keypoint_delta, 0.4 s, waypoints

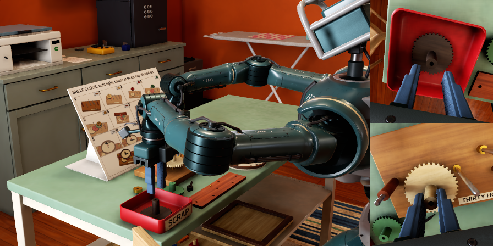R -36 526 1375, 0 100 0, 59 0 81, 17. L -74 517 1108, 0 100 0, 59 0 81, 31. Base. Camera 604, 0 30 95, 100 0 0

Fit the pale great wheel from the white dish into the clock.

R501517500509500513489500486 L500500500 B500500500
